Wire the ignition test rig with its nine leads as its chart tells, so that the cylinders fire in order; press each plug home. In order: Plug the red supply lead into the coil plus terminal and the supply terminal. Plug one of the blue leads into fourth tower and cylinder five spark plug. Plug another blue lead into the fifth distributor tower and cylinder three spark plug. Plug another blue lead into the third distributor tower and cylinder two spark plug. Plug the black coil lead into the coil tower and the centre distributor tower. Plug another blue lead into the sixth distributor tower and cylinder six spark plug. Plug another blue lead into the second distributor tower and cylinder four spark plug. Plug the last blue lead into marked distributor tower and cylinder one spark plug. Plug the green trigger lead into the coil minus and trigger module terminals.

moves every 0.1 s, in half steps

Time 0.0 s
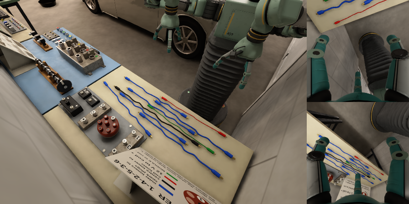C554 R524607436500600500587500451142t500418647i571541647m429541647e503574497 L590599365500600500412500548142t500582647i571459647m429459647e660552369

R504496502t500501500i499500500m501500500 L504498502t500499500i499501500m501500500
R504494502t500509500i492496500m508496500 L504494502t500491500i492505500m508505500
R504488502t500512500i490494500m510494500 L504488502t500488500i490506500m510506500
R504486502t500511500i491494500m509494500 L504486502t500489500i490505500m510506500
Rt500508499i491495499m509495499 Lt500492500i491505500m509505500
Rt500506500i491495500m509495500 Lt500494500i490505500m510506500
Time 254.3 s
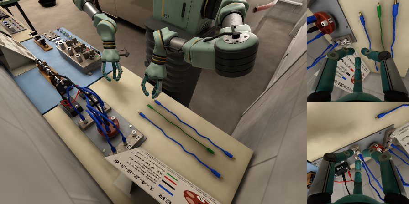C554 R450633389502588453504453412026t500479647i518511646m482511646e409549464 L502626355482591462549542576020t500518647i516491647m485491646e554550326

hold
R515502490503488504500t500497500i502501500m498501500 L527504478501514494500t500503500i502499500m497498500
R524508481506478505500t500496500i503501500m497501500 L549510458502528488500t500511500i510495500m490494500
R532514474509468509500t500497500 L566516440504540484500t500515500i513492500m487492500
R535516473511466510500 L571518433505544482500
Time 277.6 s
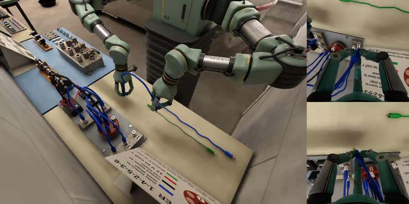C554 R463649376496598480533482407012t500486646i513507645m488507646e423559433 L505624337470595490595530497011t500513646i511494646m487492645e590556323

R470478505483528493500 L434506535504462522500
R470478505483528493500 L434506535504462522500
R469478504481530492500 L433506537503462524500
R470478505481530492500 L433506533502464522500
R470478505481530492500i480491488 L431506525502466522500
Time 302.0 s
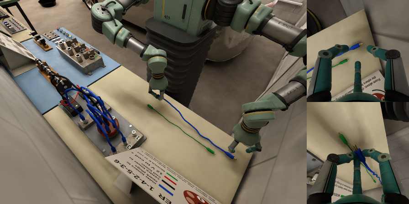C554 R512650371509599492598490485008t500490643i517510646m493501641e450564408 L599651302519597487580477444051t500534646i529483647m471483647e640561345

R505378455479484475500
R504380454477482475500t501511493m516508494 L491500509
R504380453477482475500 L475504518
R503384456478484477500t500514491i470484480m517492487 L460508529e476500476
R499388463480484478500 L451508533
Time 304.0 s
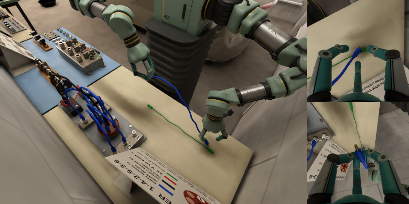C554 R499608365541587472591461512008t500490643i516511646m493500641e425553431 L573658318518597488580478444051t500534646i529483647m471483647e623565333

hold
hold
R498496504m518499489
hold
hold
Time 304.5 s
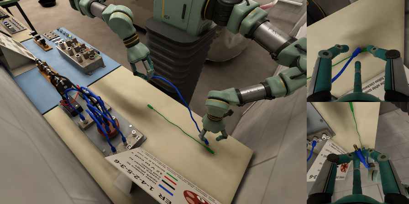C554 R499608365541587472591461512008t500490643i517510647m493500641e425553431 L573658318518598488580478444051t500534646i529483647m471483647e623565333

hold
R500498504
L497504496496502498500
L495514488493508496500
Ri474478479m518500490 L492526485489510494500t500498500i497502499m503502499
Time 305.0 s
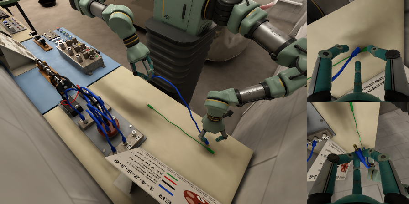C554 R499608365541587472591461512008t500490643i517510647m493500641e424553431 L573658317519597486579476444051t500534646i529483647m471483647e622566333

L490530488491510495500t500491498i488507496m512507496
L488532496t500498500i496502499m504502499
L489530503496504500500t500491497i488507496m512507496
Ri470484480m516493489 L489528508t500502501i504498502m496498502
L490524511
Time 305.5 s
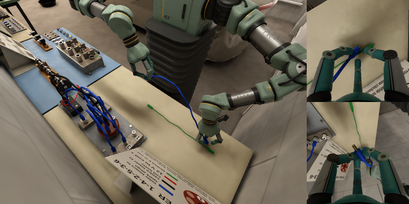C554 R498608365541587472591461512008t500490642i518509647m494501641e424553431 L571666315520596481576472441031t500526645i519489644m481489644e617569331

L490518511
hold
hold
Ri473481480m518495488
L501498503t500496500i496502500m504502500
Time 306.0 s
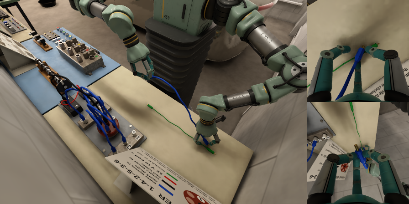C554 R498608365541587472591461512008t500490643i516511647m493499641e424553431 L569668316520596480576472441043t500530646i525485647m474485647e615571330

Li496503500
Lt500495500i496503500m504503500
Lt500495500i495503500m504503500
Ri474480480m518496488 Lt500495500i495503500m504503500
Lt500495500i495503500m505502500
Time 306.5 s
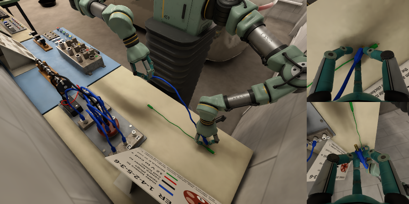C554 R498608365541587472591461512008t500490643i516511647m493499641e424553431 L569668316520596480576472441029t500522646i519489647m480489647e615571330

Lt500495500i495503500m505502500
Lt500495500i495503500m505502500
Lt500495500i495503500m505503500
Lt500495500i495503500m505503500
Lt500501500i495503500m501501500
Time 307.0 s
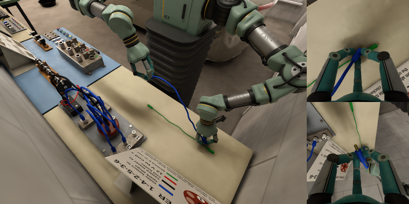C554 R498608365541587472591461512008t500490643i517511647m493499641e424553431 L569668316520596480576472441016t500517647i513493647m485491648e615571330

Ri474479480m518497488 Lt500491495i489506493m512507493
Lt500482490i478512484m523513484
Lt500481490i478512484m524513484
Lt500483492i480510487m521512487
Lt500484492
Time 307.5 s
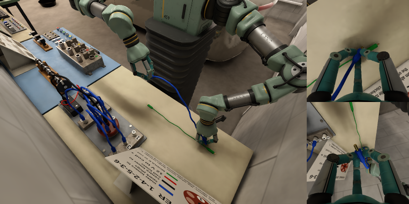C554 R498608365541587472591461512008t500490643i517510647m493500640e424553431 L569668316520596480576472441012t500514646i511495646m487493646e615571330

Lm521512487
hold
hold
R485538510501504498500 L487464504502502501500t500481489i476512483m525514483
R470580518501508498500 L474432507504502502500t500479487i474513480m527515480
R457614527503510499500i474478480m518498489 L462406507504502505500t500480489i475512482m526515482
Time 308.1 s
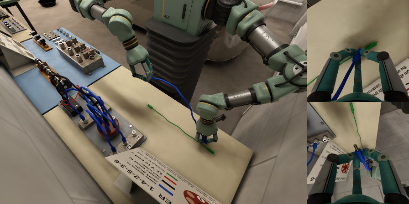C554 R497613365541587472591460510008t500490643i517510647m493500640e423557433 L568664316519596481575473440011t500514646i511495646m487493646e616569330

R454620528501512498500 L456398511506504505500t500485492i480509487m520512487e495454493
R453622530502512501500 L451400512506504505500t500483490i478511484m523513484
R454622528502512501500 L447400511508506506500
R457624527502512501500 L447404511510506507500t500481489i476511483m525514483
R456622524502512501500 L445404510511506508500t500480489i475512482m526514482
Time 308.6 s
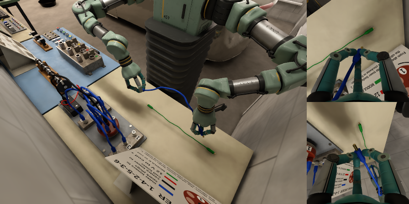C554 R487639370539587469592460502008t500490643i518509647m494500640e420576442 L557644318514598485575480437011t500514646i511495646m487493646e615560329

R459618526503512499500 L444404511511506508500
R460610524502510501500 L444404511510506507500
R469596520500508500500 L443402513510506507500t500485492i480508487m520512487
R476582517500506500500 L446408512510506507500
R485566510 L461434509
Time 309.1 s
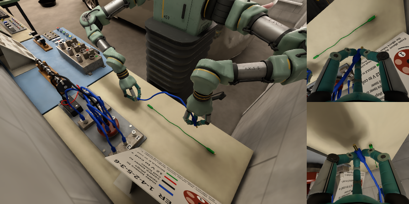C554 R479662374537587468591460495008t500490643i518509647m494500640e421591450 L546624320508599492573489432011t500514646i511495646m487493646e610552327

R492552507t500511494i479485486m513496492 L479464505
R498532504t500504498i492494496m505499498 L494488503502500501500
Rt500499500i501500500m499500500
R501502503t500498500i502500500m498501500
Rt500497500i502501500m497502500
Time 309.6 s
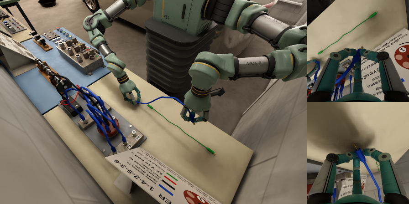C554 R478669375537587468591459495012t500488643i520511647m492500641e422595451 L543620320507600494572491431011t500514646i511495646m487493646e609550327

Ri502501499 L501496503
Rt500498500
Rm499501500
Rt500499500i499500500m498502501
Rt500498501m496504502
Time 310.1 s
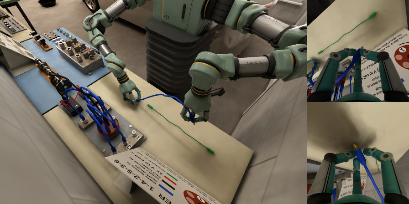C554 R478669375537587468591460495017t500485643i522511646m490502641e422595451 L543620320507600494572491431011t500514646i511495646m487493646e609550327

R500494504t500492502i501501500m491507504
R495480509502502501500t500488502i504503500m488509504
R489466512503504504500t500492502i502502500m492507503
R488458514506508505500t500489501i507505500m489508502
R493462514511512510500t500491501m491506501
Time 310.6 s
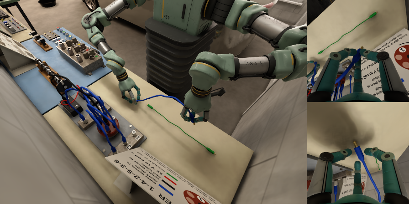C554 R477665376535588469592461492038t500473646i525514647m478512646e421592452 L543620320507600494572491431011t500514646i511495646m487493646e609550327

R498468512516518513500
R504476509520524517500 Li479508487
R506480505523528521500
R509484505526530523500
R509486505526530523500
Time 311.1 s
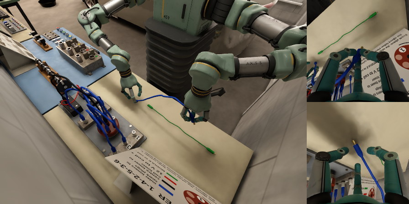C554 R477661378519595477593475472051t500466646i529517647m471516646e422584443 L543620320507600494572491431011t500514646i511494646m487493646e609550327

R508488506528532524500
R508488506528532524500
R507486504528532524500
R509486505526530523500
R507488504525530525500
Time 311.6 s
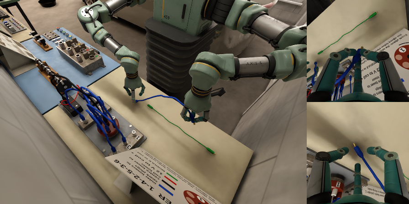C554 R478659379499600495586498449052t500466646i529517647m471516646e430575427 L543620320507600494572491431011t500514646i511494646m487493646e609550327

R508488506525530525500
R507488504526530523500
R505490503518522516500
R503494504
hold
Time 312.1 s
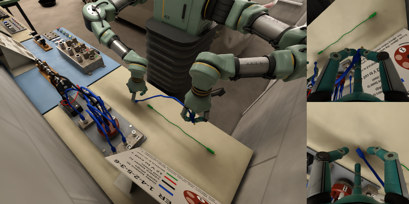C554 R479657380486598512574518435052t500466646i529517647m471516646e440568415 L543620320507600494572491431011t500514646i511494646m487493646e609550327

hold
hold
Li479508487m522512486
R499502502 Lt499484491i478508486
R497516496 Li478509486m523512485
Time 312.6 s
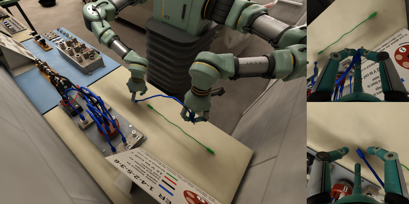C554 R479657380486598512574519435052t500466646i529517647m471516646e440568415 L543620320507600494572491431011t500514646i511494646m487492646e608550327

R495532493t500504500i497498500m503499500
R496540491503502499500t500503499i495497499m504498499 Lt499483491i477510485m524513484
R498540490t500511497i486492495m514492496
R506536489t500502500i497498500m502499500
R510530489t500508498i490494497m509495497
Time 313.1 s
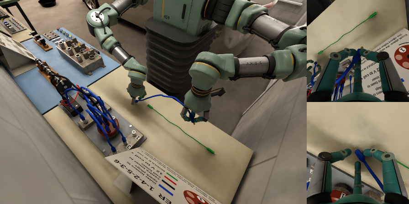C554 R478665377486598514573519435033t500474645i520512644m479512644e443575415 L543620320507600494572491431011t500513645i511494646m487492646e609550327

R510518494t500496502i506503503m495503503
Rm495503502
R502500501
hold
Rt500505500i495498500m504498500
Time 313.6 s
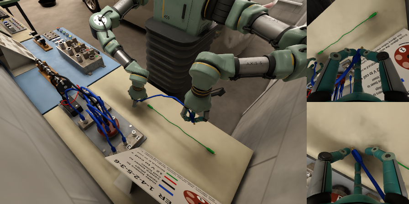C554 R479668376486598514573519435043t500470647i526514647m474515646e445577414 L543620320507600494572491431011t500513645i511494646m487492646e609550327

R501498503i495497500m504498500
Rt500505500i495497500m504498500
Rt500505500i495497500m504498500
Rt500505500i495497500m504498500
Rt500505500i495497500m504498500
